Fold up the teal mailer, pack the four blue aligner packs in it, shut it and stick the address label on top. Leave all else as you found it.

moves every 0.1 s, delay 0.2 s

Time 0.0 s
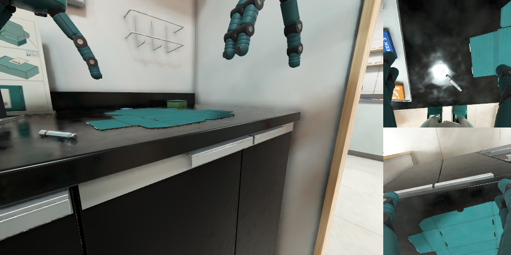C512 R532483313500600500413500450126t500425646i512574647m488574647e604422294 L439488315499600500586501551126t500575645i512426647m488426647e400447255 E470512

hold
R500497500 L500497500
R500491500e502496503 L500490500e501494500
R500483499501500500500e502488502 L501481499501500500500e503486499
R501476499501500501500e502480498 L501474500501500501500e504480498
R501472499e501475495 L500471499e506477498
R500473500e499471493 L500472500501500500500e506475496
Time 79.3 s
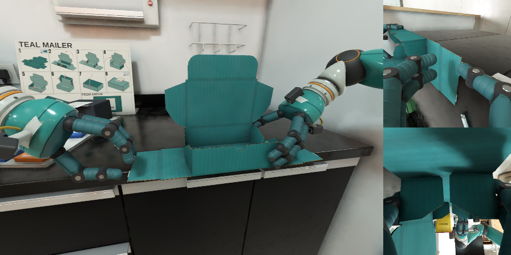C520 R539536328427567489515500401107t500438646i512562649m488562647e615497267 L471535305578561514440579488028t500523645i512478646m488478646e380509238 E497520

hold
L500500500
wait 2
L501508500
L502516501
L504515501
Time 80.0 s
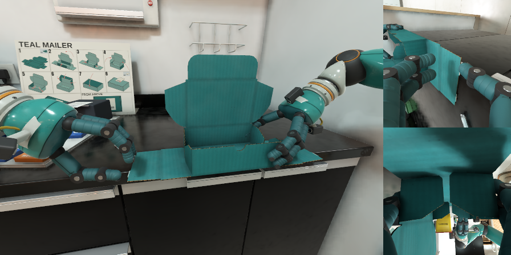C520 R539536328427567489515500401107t500438646i512562649m488562647e615497267 L471536305578561514440579488030t500524645i512477646m488478646e380509238 E497520

L507508502
L513503503
L518498503
L514486502
L506473502
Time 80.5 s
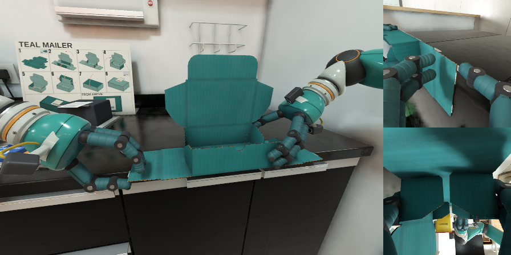C520 R539536328427567489515500401107t500438646i512562649m488562647e615497267 L475541306578561514440579488030t500524645i512477646m488478646e383512239 E497520

L505467505
L508468508500501500500
L512471513t500499500
L514473517500500501500
L517477519
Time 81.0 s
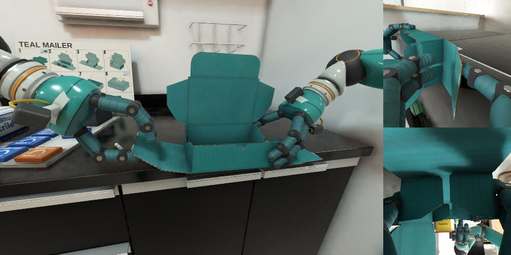C520 R539536328427567489515500401108t500437646i512562649m488563647e615497267 L480526308578561514440579489031t500525646i512477646m488478646e384508246 E497520

L520480519500500502500t500498499
Rt500525501i500469501m500486501 L524483518500500503500t500498499
L528485515499500503500
L531489511499500503500
L527493507500500503500
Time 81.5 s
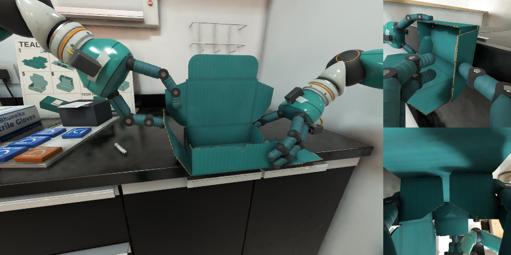C520 R539536328427567489515500401107t500437646i512561649m488562647e615497267 L491515318576564513437577489029t500524645i512477646m488478646e394502261 E497520

L501500501501500500500t500497500i500502500m500502500
L473506496501500497500t500495499i500503500m500503500
L458510493504500496500i500504499m500504499e466508470
L457513493508500496500t500502501i500500501m500499501
L459516493510500497500
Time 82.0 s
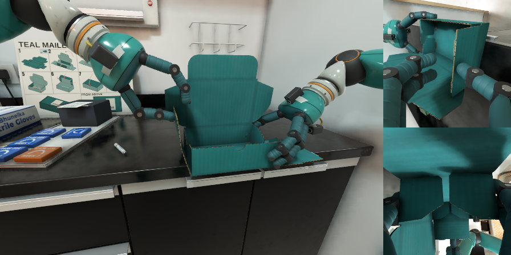C520 R539536328427567489515499401107t500437645i512561649m488561647e615497267 L491514319575564514437577489024t500521645i512479646m488480646e397500264 E497520

L462519494509500497500t500503501i500498501
L465525494506500497500i500499500m500499500
L471528495503501497500
L484518497
L495507500
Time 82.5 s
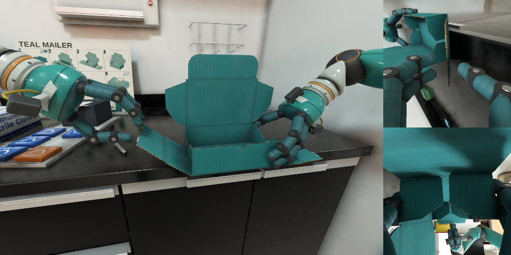C520 R539536328427567489515500401107t500437645i512561649m488561647e615497267 L471525316579557522441581501028t500523646i512478647m488478647e382506245 E497520

L500501501
hold
hold
hold
L502507499497499501500t500499500i500501500m500501500
L505513499494499502500
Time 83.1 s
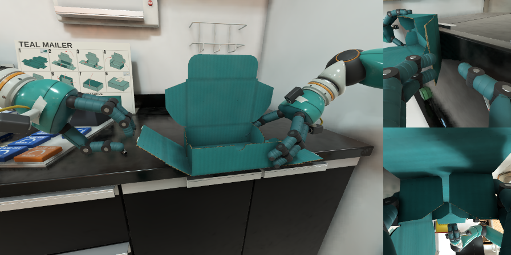C520 R539536328427567488515500401107t500437645i512561649m488561647e615497267 L468528315580556522442581501028t500523646i512478647m488478647e381508241 E497520

L511510500495500502500t500495499i500504499m500503499
L516503503498500502500t500494498i500505499m500504499
L521495504500500499500t500496499i500503499m500503499
L526488505501500495500t500502500i500499500m500499500
L528486505501500494500t500505501i500496501m500496501
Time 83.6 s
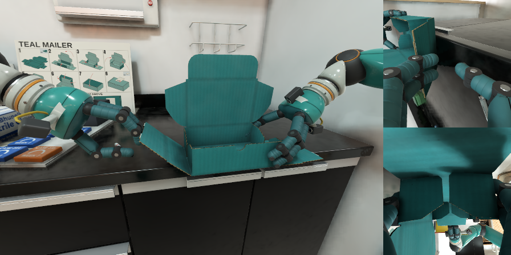C520 R539536328427567488515499401107t500437645i512561649m488561647e615497267 L472532315578560519440580496021t500519645i512481646m488481646e384509245 E497520

L529487506501500493500t500505501
L531492506501501493500
L531499505501501493500t500501500i500500501m500499500
L525504503t500495499i500504499m500504499
L518508501t500488496i500509497m500509497
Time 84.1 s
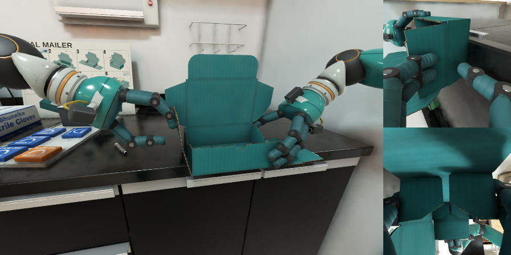C520 R539536328427567488515500401107t500437645i512561649m488561647e615497267 L489525319585550519450587498027t500523645i512479647m488479647e392513251 E497520

L512508501500499504500t500480492i500516494m500516494
L509508501499499508500t500473486i500522491m500522491
L505507501499499508500t500481491i500517494m500516494
L503509500499499506500t500493498i500508498m500508498
L501511500499500505500t500517509i500487508m500488506
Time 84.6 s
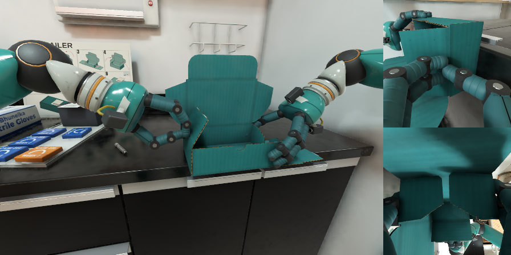C520 R539536328427567489515500401107t500437645i512561649m488561647e615497267 L497528320583553520447585498000t500501637i512495640m488495640e398514256 E497520

L502513500499500506500t500519508i500483508m500486505
L505511500498500507500i500482508m500487505
L508506500499499509500t500509502i500484506m500489503
L510502500499499510500t500505501i500483506m500488503
L510501500499499511500t500505500i500481505m500486502
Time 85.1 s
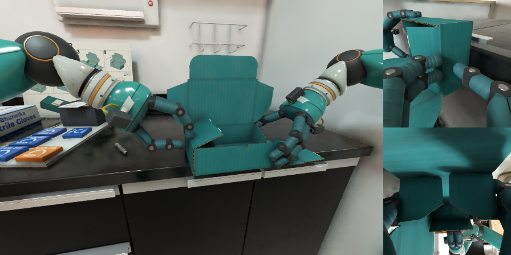C520 R540536328427568489515499401107t500437645i512561649m488561647e615497267 L497530320577561519439579496015t500518645i512485644m488486645e398511258 E497520

L511502501499499512500t500504500i500478505m500492501
L512503501498499514500t500504500i500474506m500498500
L513505501498498516500t500503500i500470506m500501499
L513506501497498517500t500504500i500465507m500499499
L513509501497498517500i500461508
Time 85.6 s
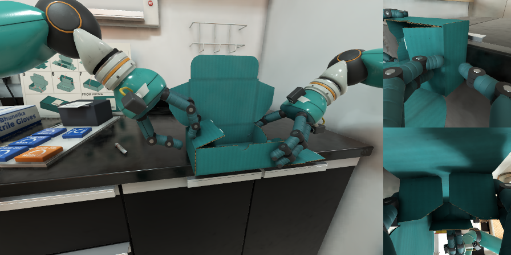C520 R540536328427568489515500401107t500437645i512561648m488561647e615497267 L498529320564574519425566493026t500524645i512488642m488474647e402504266 E497520

L513510501497498516500i500457508
L511511501498498511500i500453509
Li500451509m500499501
Li500450508
Li500448507m500499501
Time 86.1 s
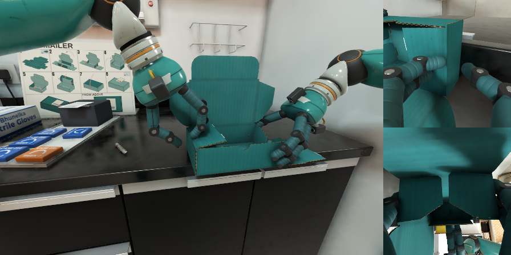C520 R541536329427568489515499401107t500437645i512561648m488561647e615497268 L500528320542589516411544489029t500528645i512490639m488474646e412494276 E497520

Li500447507
Li500446506
Li500445505
L509508500i500444505
Rt500530502i500479501m500479502 L509502500i500442505m500501500
